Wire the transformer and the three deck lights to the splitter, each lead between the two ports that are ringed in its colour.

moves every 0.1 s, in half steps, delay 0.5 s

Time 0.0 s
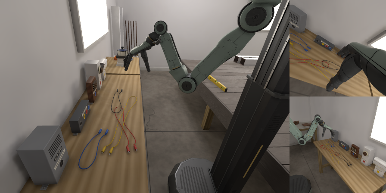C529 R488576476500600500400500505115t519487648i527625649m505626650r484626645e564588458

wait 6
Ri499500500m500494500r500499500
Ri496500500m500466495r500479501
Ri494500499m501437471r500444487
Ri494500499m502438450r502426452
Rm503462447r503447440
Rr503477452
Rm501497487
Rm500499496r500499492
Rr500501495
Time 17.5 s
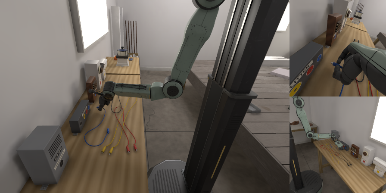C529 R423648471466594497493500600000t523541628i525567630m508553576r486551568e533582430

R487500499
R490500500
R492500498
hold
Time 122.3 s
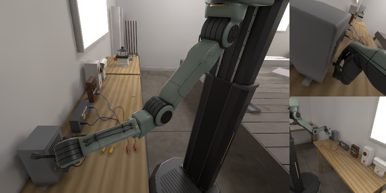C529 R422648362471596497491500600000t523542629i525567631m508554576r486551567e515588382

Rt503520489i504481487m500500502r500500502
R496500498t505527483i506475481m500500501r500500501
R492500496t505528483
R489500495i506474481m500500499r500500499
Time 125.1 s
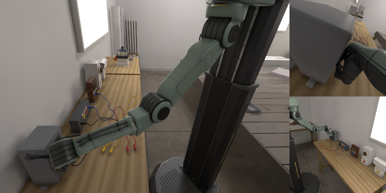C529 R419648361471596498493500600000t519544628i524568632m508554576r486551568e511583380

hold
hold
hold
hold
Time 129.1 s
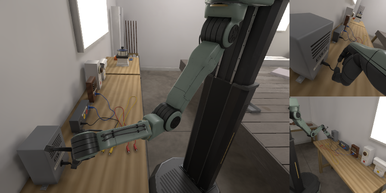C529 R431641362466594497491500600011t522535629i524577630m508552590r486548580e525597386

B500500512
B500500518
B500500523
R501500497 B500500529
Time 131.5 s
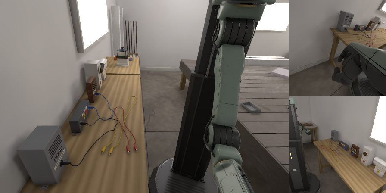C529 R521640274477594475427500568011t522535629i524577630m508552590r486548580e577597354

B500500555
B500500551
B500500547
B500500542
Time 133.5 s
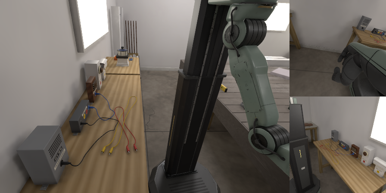C529 R605641265492594467403500525011t522535629i524577630m508552590r486548580e613597363

B442502466
B440502465
B438502464
B438502464
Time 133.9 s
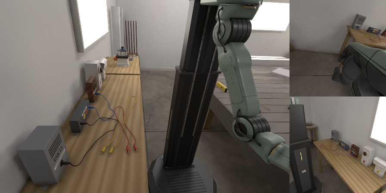C529 R589641282489594468405500532011t522535629i524577630m508552590r486548580e603597381

B439502464
B441502465
B443502467
B447502470
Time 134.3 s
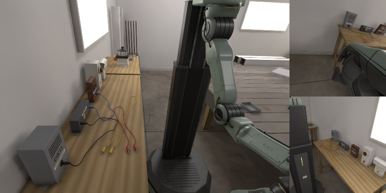C529 R567641309486594469409500542011t522535629i524577630m508552590r486548580e592597406

B452502472
B457501476
B463501480
B470501482
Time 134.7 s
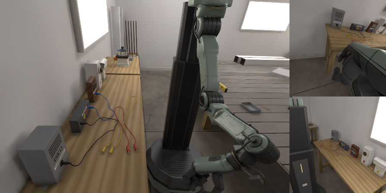C529 R548640339483594471414501552011t522535629i524577630m508552590r486548580e584597432

R502502499 B478501486
B485501493
B493501497
hold
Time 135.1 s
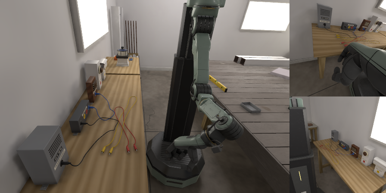C529 R536640363481594472419501558011t522535629i524577630m508552590r486548580e580597451

hold
hold
R500498500
hold
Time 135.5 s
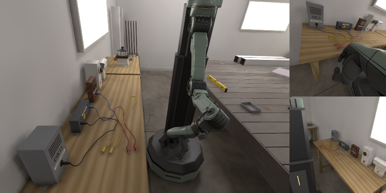C529 R532640374479594473421501561011t522535629i524577630m508552590r486548580e579597459

hold
hold
B500500500
hold
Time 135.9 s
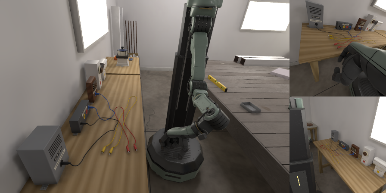C529 R532641373479594473421500561011t522535629i524577630m508553590r486548580e579597458

hold
hold
hold
hold
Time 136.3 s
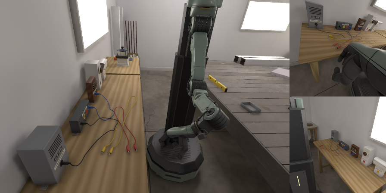C529 R532641373479594473421500562011t522535629i524577630m508552590r486548580e579597458

hold
hold
hold
hold
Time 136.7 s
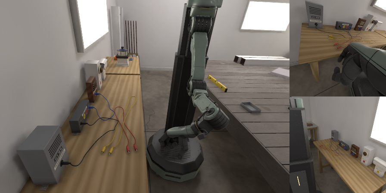C529 R532640374479594473421500562011t522535629i524577630m508552590r486548580e579597458

hold
hold
R481500511500490500500t500497500i499504500
R457500522500476500500t500493500i499507500
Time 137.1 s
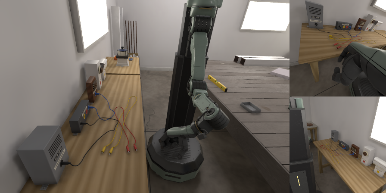C529 R532640374479594473421500562011t522535629i524577630m508552590r486548580e579597458

R436502534500466500500t500490502i498510500
R422502541500460500500t499489503i498511503
R417502545498456501500t497489508i497511508
R415500546498454501500t496489513i498508512
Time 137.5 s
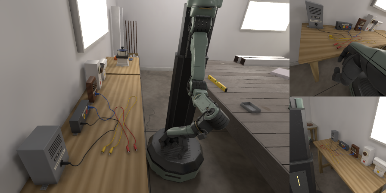C529 R532640374480594473420500561011t522535629i524577630m508552590r486548580e578598460

R413500547498454501500t498492512i499505511
R412502545498454501500t498497507i500505507
R412506545498454501500
R414508544498454501500t500499501
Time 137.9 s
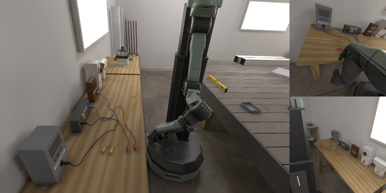C529 R515641383490594468406501533031t521522632i521591634m508553590r486548580e573607476

R417512542498456501500t502499501
R425514539500460500500
R439514532500468500500t501499500
R454512522498478501500
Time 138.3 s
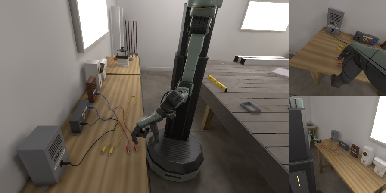C529 R496641393501594466400501497042t518515644i520599645m508553590r486548580e567612489

R476506511498490501500t499499500i499500501
Rt500499500
hold
hold
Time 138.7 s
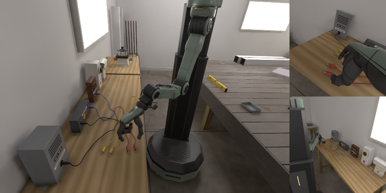C529 R482644401511594468405501470043t520514645i520599645m508553590r486548580e559611494

hold
hold
hold
R500500500t499500500
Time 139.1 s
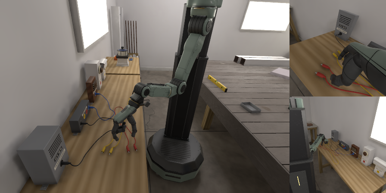C529 R478645403513594468407500463044t519513645i519600646m508553590r486548580e558611495

hold
hold
Rt499500500
hold
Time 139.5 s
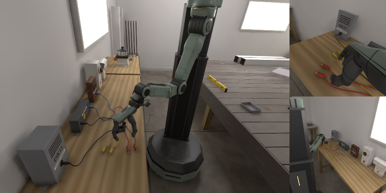C529 R478645403513594468407500463044t520513645i519600646m508553590r486548580e558611495

R499502496
R498506475
R496514455
R495522443501500502500
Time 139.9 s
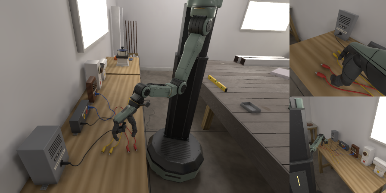C529 R478645403513594468407500463044t519513645i519600646m508553590r486548580e558611494

R497528446
R503528469
R511526495
R519516506
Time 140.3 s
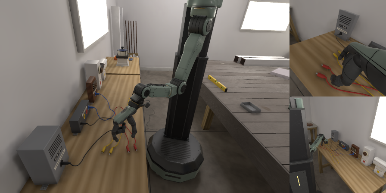C529 R477646399513594468407500463044t518513645i519600646m508553590r486548580e556610491

R526504509
R527500511
R524500510t498500500
R514502507t499500500
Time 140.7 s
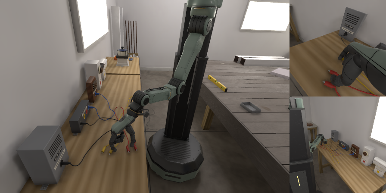C529 R477652390512594469407500463044t518513645i519600646m508553590r486548580e555608487

Rt498500500
hold
hold
hold
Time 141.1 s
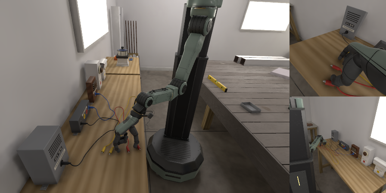C529 R482653392512594468407500464044t518513645i519600646m508553590r486548580e559610490

hold
hold
Rt498500500
Rt498501499
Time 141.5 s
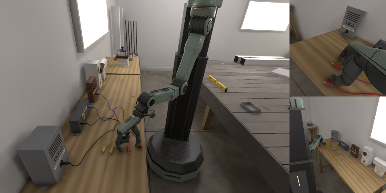C529 R484653393512594468407500463044t517513645i519600646m508553590r486548580e559610491

Rt498502499
Rt498503499
Rt498503499
Rt497503499
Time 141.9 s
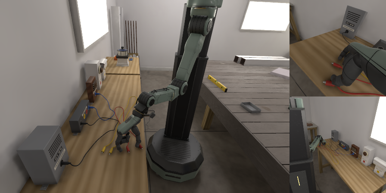C529 R484653393512594468407500464044t517513645i519600646m508553590r486548580e559610491

Rt503502496i501497495
Rt506505488i502493489
Rt507507486i503491485
Rt504509489i502491489
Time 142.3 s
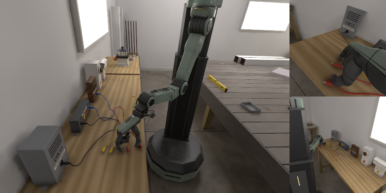C529 R484653393512594468407500463042t516515644i519600646m508553590r486548580e559610491

Rt502510495i502491494
Rt501509499i501490499
Ri500495500
Ri500495500
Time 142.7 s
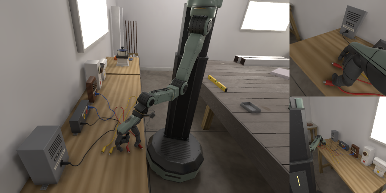C529 R484654393512594468407500463034t519520636i521594639m508553590r486548580e559610491

Rt500499500i500497500
Rt500499500
Rt500502500
Rt500501499i500497499
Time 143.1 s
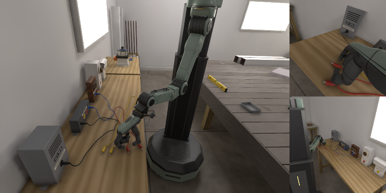C529 R484653393512594468407500463017t522531629i523582631m508553590r486548580e559610491

Rt500506497i501493497m500500497r500500497
Rt500501500i500500499m499500500r501500500
Ri500502501r500500501
Rm500500502r500500502
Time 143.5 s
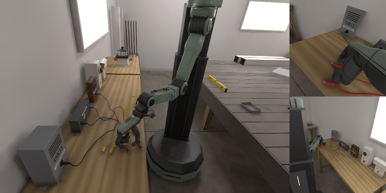C529 R484653393512594468407500463014t522532629i523578631m508553590r486548580e559610491

hold
hold
R500502500
R497510499
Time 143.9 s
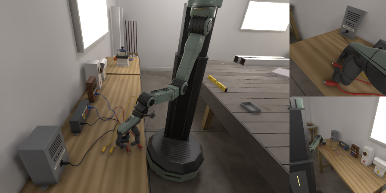C529 R484653393512594468407500463010t522535628i524576629m508552589r487548579e559610491

R494516499
R494516499
R494514499
R496516501
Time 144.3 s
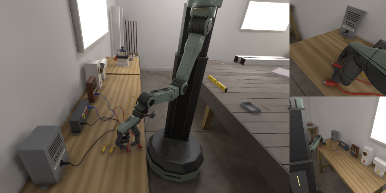C529 R484653393512594468407500463011t522535629i524578631m508552590r487548580e559610491

R496512501
hold
hold
R500506500t499500500
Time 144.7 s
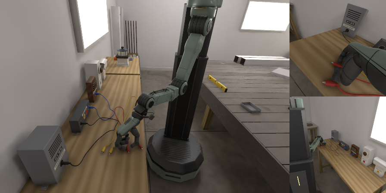C529 R483657393512594468407500463011t522535629i524578631m508552590r487548580e559610490

Ri499500500
hold
hold
hold
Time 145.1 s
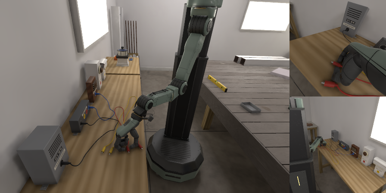C529 R482658393512594468407500463011t523535628i524578631m508552590r487548580e558610490

hold
Rt498500501i499501500
hold
hold
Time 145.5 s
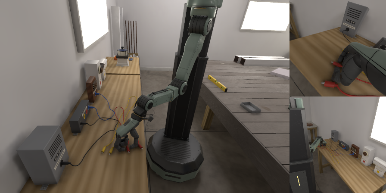C529 R482658393512594468407500463011t523535628i523577630m508552590r487548580e558610490

hold
Ri499500500
Ri500499500
Rt499503500i500497500
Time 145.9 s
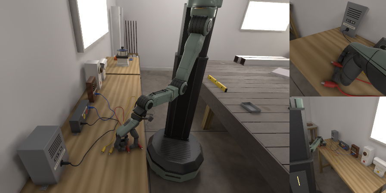C529 R482658393512594468407500463011t523535628i523578630m508552590r487548580e558610490

Rt500505500i501495500
Rt500504500i501495500
Ri501495500
Ri500495500
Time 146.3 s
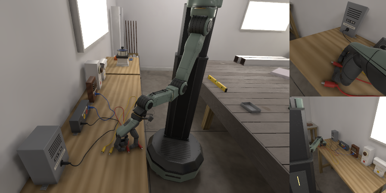C529 R482658393512594468407500464011t522535628i523578630m508552590r487548580e558610490

Rt499501500i500495500
Rt499502500i500495500
Rt499503500i500495500
Rt500499501i500499500
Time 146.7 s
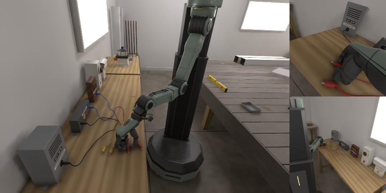C529 R482658393512594468407500464006t523538628i524573631m508552590r487548580e558610490

Rt500502499i501497498m500500498r500500498
Rt500506497i501495496m500499496r500500496
Rt501508497i502493496
Rm500500496r500500496
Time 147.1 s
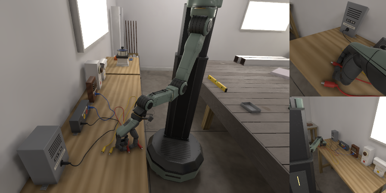C529 R482658393512594468407500464002t523539628i524568631m508552590r487548580e558610490

Rt500508498i501492497m500500496r500500497
Rm500500496r500500497
Rt501508498m500500496r500500497
Rt501508497m500500496r500501497
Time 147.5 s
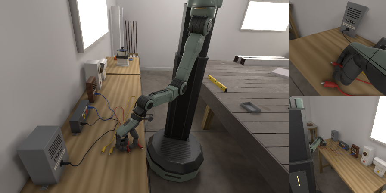C529 R482658393512594468407500464000t523540627i525567630m508552587r487549577e558610490

hold
Rm500500496r500501497
hold
hold
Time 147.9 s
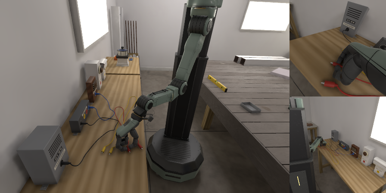C529 R482658393512594468407500463000t522541628i525566630m508552582r487549573e558610490

Rm500502499r500501498
R500496500
R500482500
R498464508500504500500t501507498i501493497m500501499r500501499
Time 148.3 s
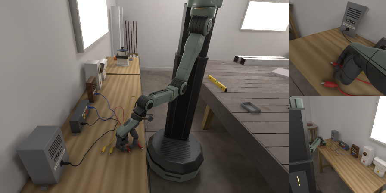C529 R482658393512594468407499463000t522541628i525566630m508552577r487550570e558610490

R494448523500508500500t501504499i501496498
R485444546500514500500t501503499
R475450570500520500500t501504498i501495497
R470462588502526499500t501506498i501494497
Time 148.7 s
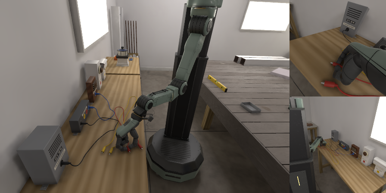C529 R482658393512594468407500463000t522541628i525566631m508554576r487551568e558610490

R468474595502528499500t501507497i501494496
R467486597500530500500t501508497i501493496
R467492597500530500500t501508496i502492495
R465494599502530499500
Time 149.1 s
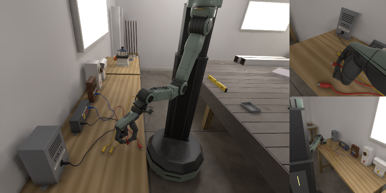C529 R478645403508594467404499474001t523541628i525567631m508555575r487551567e560612494

R464498597502528499500t501509496i502491495
R464500597502530499500i501491496
R467502597500530500500
R467500597501530502500
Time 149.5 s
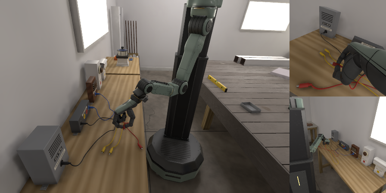C529 R472641421502594466400499493000t523541628i525566631m508555575r487551567e563614502

R467500597503530501500
R466500596503530501500
R466500596501530502500
R465500599500530500500
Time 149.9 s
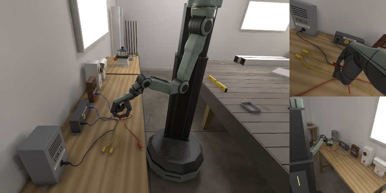C529 R464641442495594466401500515000t523541628i525566631m508555575r487551567e566616508

R467500597502530499500
R466500596503530501500
R466500596503530501500
R466500596501530502500
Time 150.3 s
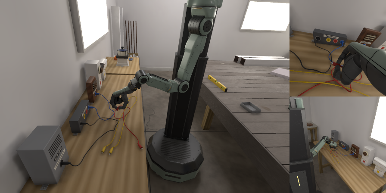C529 R457641464487594468407500537000t523541628i525566631m508555575r487551567e567616512

R466500596501530502500
R465500594502530499500
R465500594502530499500
R466500596501530502500
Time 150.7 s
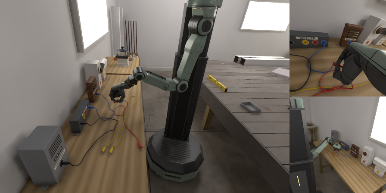C529 R449640486481594472418500557000t523541628i525566631m508555575r487551567e565616514

R468498595501528502500
R466498596503528501500
R466500596503530501500
R465500594501530502500
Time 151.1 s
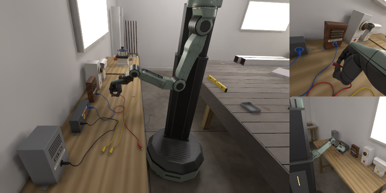C529 R442640507475594477432501574000t523541628i525566631m508555575r487551567e559615516

R467502593500530500500
R467504593502530499500
R465508594503530501500
R465514591503528501500
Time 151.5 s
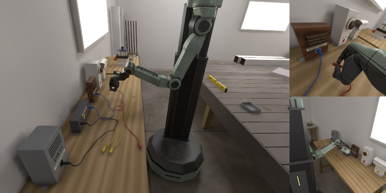C529 R434640529470594483450500587000t523541628i525566631m508555575r487551567e551612519

R468520587501526502500
R477518566501520502500
R490508528500510500500
hold
